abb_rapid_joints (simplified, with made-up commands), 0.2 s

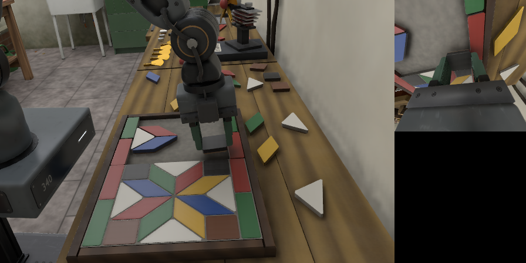R joints 0 24 113 2 37 83, 495 5 43, 11 2 -99, 99 10 11, 44. Torso joints 329. Camera 541 -528 365, -12 86 -50, 99 10 -6
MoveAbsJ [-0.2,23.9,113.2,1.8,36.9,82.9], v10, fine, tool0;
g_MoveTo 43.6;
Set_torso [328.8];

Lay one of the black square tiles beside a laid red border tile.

MoveAbsJ [-0.4,24.5,113.2,1.3,36.4,83.2], v30, fine, tool0;
g_MoveTo 37.7;
